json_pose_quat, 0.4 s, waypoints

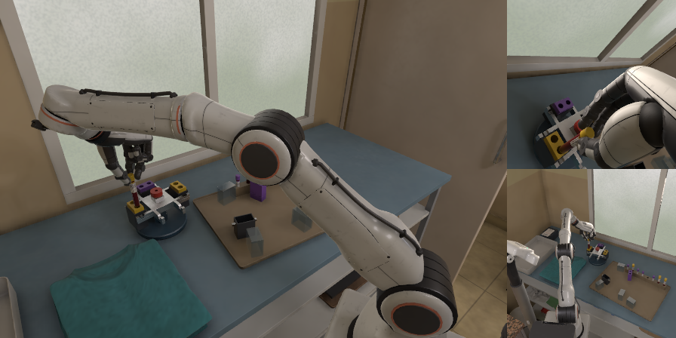R 786 -21 226, 0 -8 -100, 23 -97 7, 9, tips 22 50 176, 34 81 178, 9 80 178, -14 61 79, -31 60 72. Base. Camera 121 467 709, 42 -74 -52, -87 -50 1
{"arm": {"position": [0.786, -0.021, 0.226], "rotation": [0.038, 0.992, 0.116, -0.005], "gripper": 0.009, "thumb": [0.022, 0.050, 0.176], "index": [0.034, 0.081, 0.178], "middle": [0.009, 0.080, 0.178], "ring": [-0.014, 0.061, 0.079], "little": [-0.031, 0.060, 0.072]}, "base": [0.000, 0.000, 0.000]}

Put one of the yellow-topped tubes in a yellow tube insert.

{"arm": {"position": [0.786, -0.021, 0.217], "rotation": [0.041, 0.992, 0.116, -0.005], "gripper": 0.000, "thumb": [0.022, 0.059, 0.174], "index": [0.033, 0.077, 0.177], "middle": [0.009, 0.076, 0.176], "ring": [-0.014, 0.062, 0.079]}}
